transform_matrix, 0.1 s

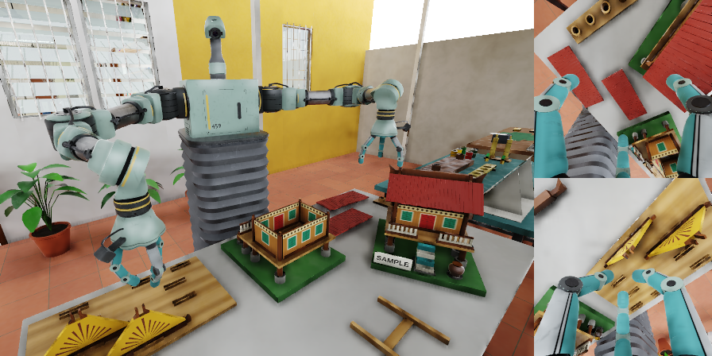R 581 -334 167, -1 0 -100, -89 -45 1, 32, tips 0 -24 147, 21 12 147, -21 12 147. L 406 498 262, 0 0 -100, 98 21 0, 134, tips 0 75 147, 65 -38 147, -65 -37 147. Base. Camera 1090 -295 530, -86 40 -33, 43 90 -2
right matrix: 0.452 -0.892 -0.009 0.581 -0.892 -0.452 -0.001 -0.334 -0.003 0.009 -1.000 0.167; gripper: 0.032; thumb: 0.000 -0.024 0.147; index: 0.021 0.012 0.147; middle: -0.021 0.012 0.147
left matrix: -0.207 0.978 0.001 0.406 0.978 0.207 0.004 0.498 0.004 0.002 -1.000 0.262; gripper: 0.134; thumb: 0.000 0.075 0.147; index: 0.065 -0.038 0.147; middle: -0.065 -0.037 0.147
base: 0.000 0.000 0.000

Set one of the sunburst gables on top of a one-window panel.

right matrix: 0.285 -0.959 -0.006 0.593 -0.959 -0.285 -0.002 -0.352 0.000 0.007 -1.000 0.162; middle: -0.020 0.012 0.147
